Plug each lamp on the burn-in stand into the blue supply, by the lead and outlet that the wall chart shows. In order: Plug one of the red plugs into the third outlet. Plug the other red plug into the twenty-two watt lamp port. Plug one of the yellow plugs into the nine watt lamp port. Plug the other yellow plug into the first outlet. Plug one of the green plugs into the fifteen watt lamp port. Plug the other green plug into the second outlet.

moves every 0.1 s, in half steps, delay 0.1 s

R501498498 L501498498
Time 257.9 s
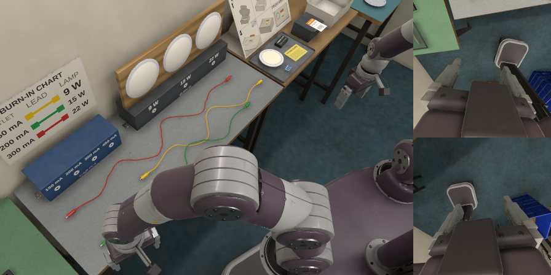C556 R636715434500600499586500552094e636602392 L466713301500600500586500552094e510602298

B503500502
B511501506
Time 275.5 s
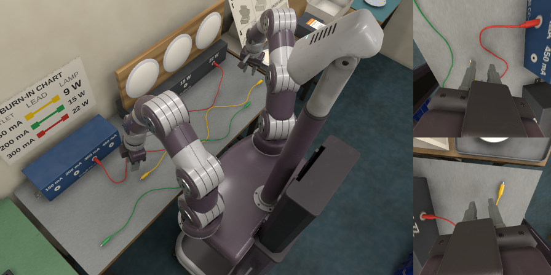C556 R564765512508599514588500453030e564656457 L449762390485599492450499586030e484649362

R549502481500538500500 L544514495500468500500
R536500485501522498500 L532510497501482498500
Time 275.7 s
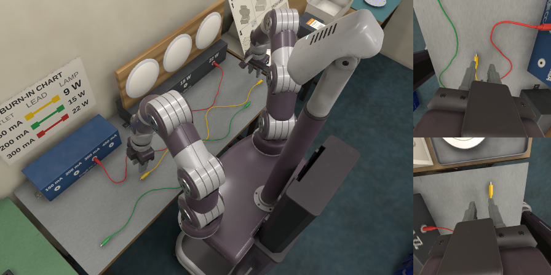C556 R570765510511599512578499437030e566656457 L454764389486598490436499576030e486650363

R520498490 L518504499
R506496495498502499500
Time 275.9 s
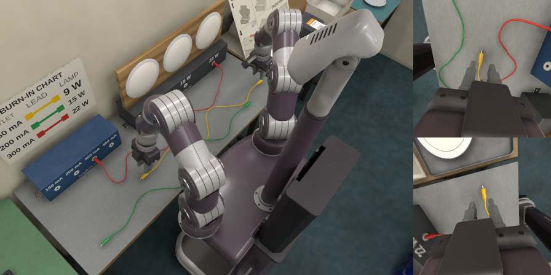C556 R574766509512599511572499430030e567656456 L458765389487598489430499571030e487650364

hold
R500498497500500500500 L500500497
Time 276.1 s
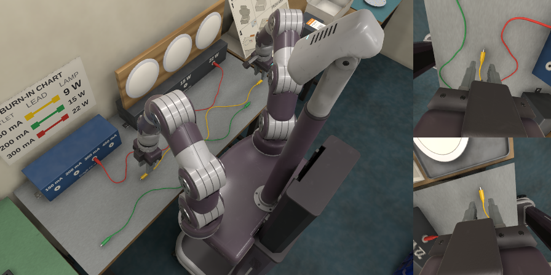C556 R575766508512599511571499430030e568656456 L459765389487599489430499571030e487650364

hold
hold
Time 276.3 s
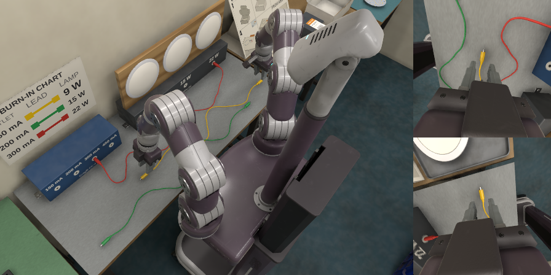C556 R575766508513599511571498430030e568656456 L459765389488599489430499571030e487650364

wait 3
R500496497
hold
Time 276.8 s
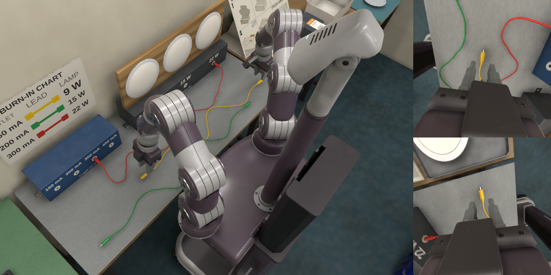C556 R575766508512599511571499430030e568656456 L459765389488599489430499571030e487650364

hold
R500498497
hold
R501504498 L500504497500498500500
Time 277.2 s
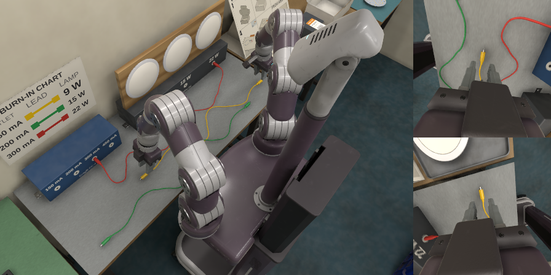C556 R575765508512599511571499430030e568656456 L459765389488599489430499571030e487650364

R503516500 L498516496
R503530502 L495530494498498499500
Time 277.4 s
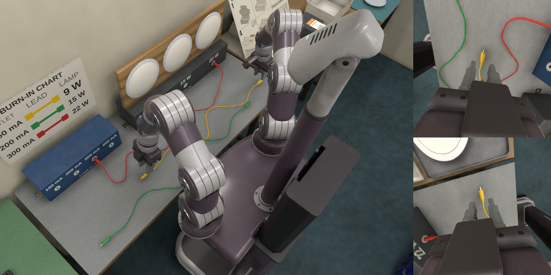C556 R575766508512599511571499430030e568656456 L459766389488599489429499571030e487650364

R505540504 L494540491498498499500
R505542504503498500500 L493542492500496500500
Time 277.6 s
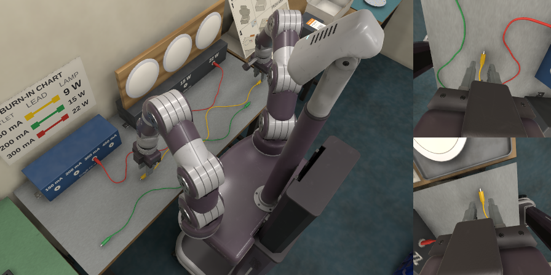C556 R575770509512599511571499430030e568658458 L458770389488599488429500570030e485652366

R505538504 L496538492
R504528501 L495528494
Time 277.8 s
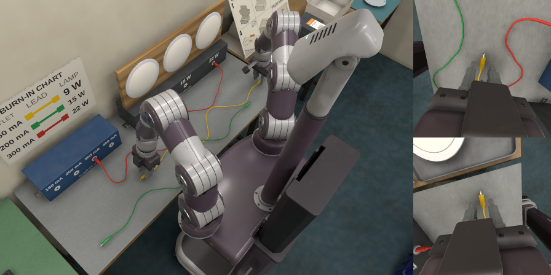C556 R576775509513599511572499430030e568661461 L457774388489599487428501569030e483655368

R503520500 L498522493
R503512500 L498512496
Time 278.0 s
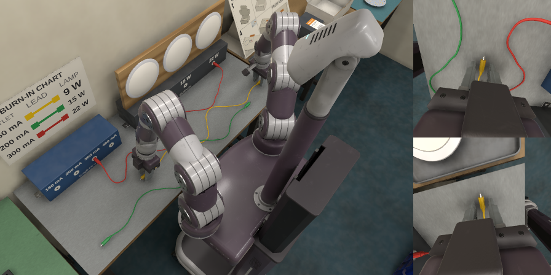C556 R576777510513599511572499430030e568663463 L457777388489599487428500569030e481657370

L500506497
hold
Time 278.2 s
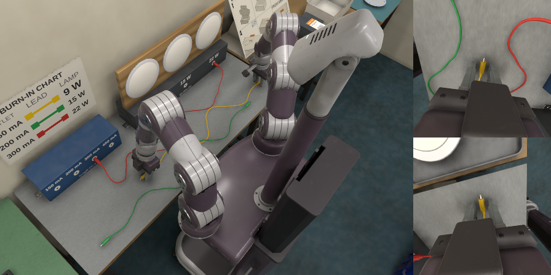C556 R576779510513598512572499430030e569664464 L457779387489599488428500569030e481659370

R500498497 L501498498
R500498497500500500470 L501498498500500500470
hold
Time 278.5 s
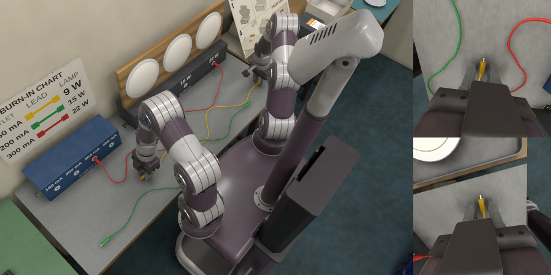C556 R576779510513598512572499430030e569665464 L457779387489599488428500569030e481659371

R500500497 L500500497
hold
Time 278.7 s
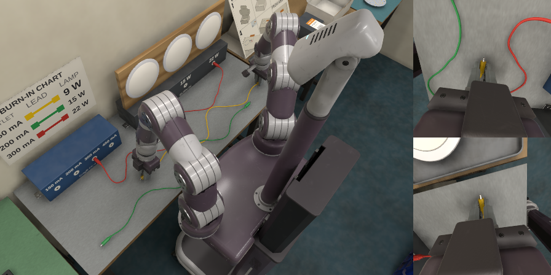C556 R576779510513598512572499430012e569665464 L457779388489599488428500569012e481659371

hold
hold
R486472489 L490480493
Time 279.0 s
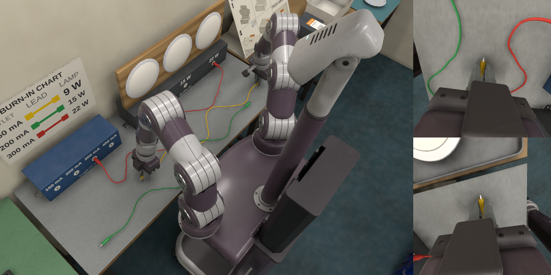C556 R576779510513598512572499430012e569665464 L457779387489599488428500569012e481659371

R465448477 L477460488500504500500
R434442458500490500500 L455452477500518500500
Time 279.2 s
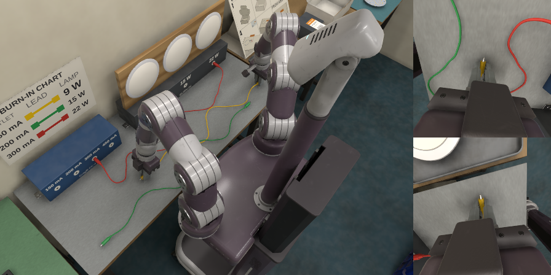C556 R575778509513599512572499430012e568663463 L456777387488599488428500569012e481658370

R410456441500476500500 L438458466500532500500
R394476434499462502500 L429470465499544502500
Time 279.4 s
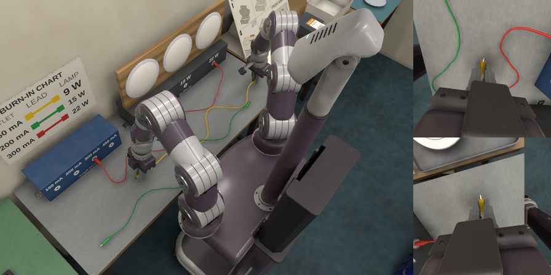C556 R569772506513598513573499432012e565658458 L452772385488599489431500573012e480655366

R390490431499452502500 L429484465499550502500
R390498431499444502500 L434494468499550502500
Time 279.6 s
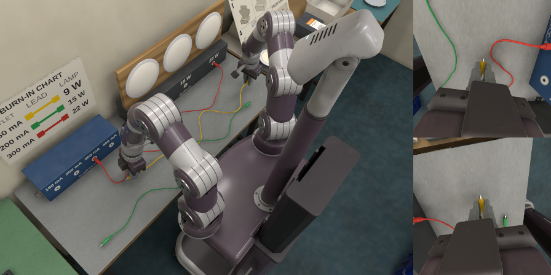C556 R559769499511598514581499442012e559655452 L445769382487599491443500582012e478653362

R389500428499440502500 L435496470499550502500
R388500430498438503500 L440498470500552503500
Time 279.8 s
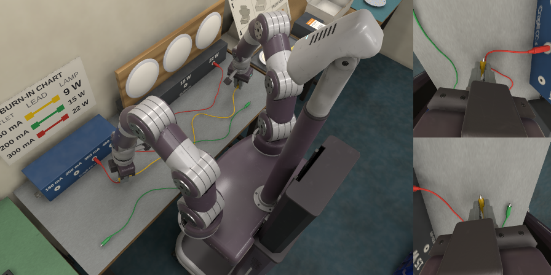C556 R547769493509598516591499459012e554653448 L438769379485599493459500591012e475652360

R389500428498436503500 L440498470500552503500
R391498429499436502500 L441498472499552502500
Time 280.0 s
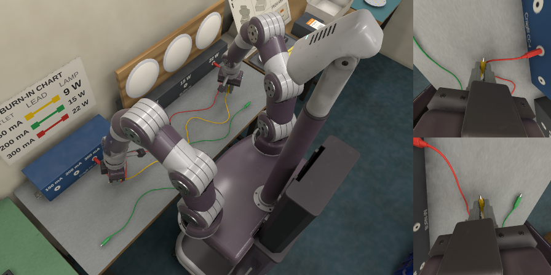C556 R536769486505598517598499479012e549652444 L431768376484599496476500597012e471652358

R392498430499436502500 L443498473499552502500
R391500429499436502500 L441500472502552501500
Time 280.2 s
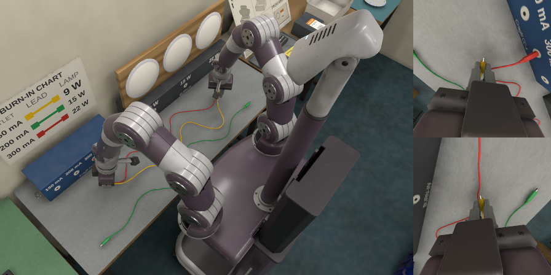C556 R525769479501598518600498501012e544652440 L425768373483599499494500600012e468653356

R391500429498436503500 L441500472502550501500
R389500428498438503500 L441498472499552502500
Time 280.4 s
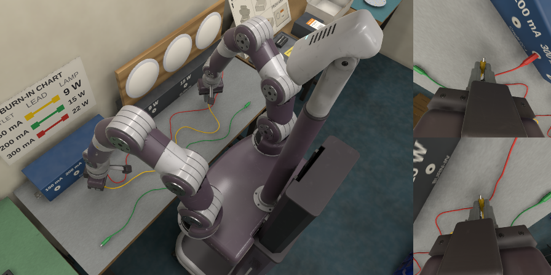C556 R514769472498598518597498524012e539652436 L419768370483599503513500599012e464653353

R389500428497440500500 L440498470499552502500
R387500427499444502500 L435498470499552502500
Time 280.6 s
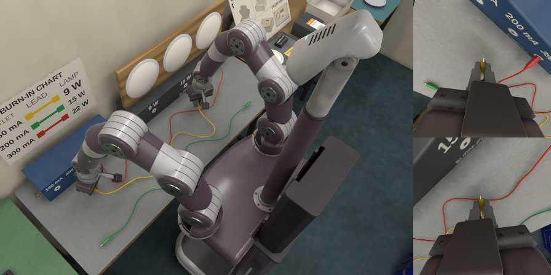C556 R502769466494598516590499544012e534652433 L413769367484599506531500595012e460655351

R388498430498448503500 L430498470500550503500
R394500439498462503500 L431500479499540502500
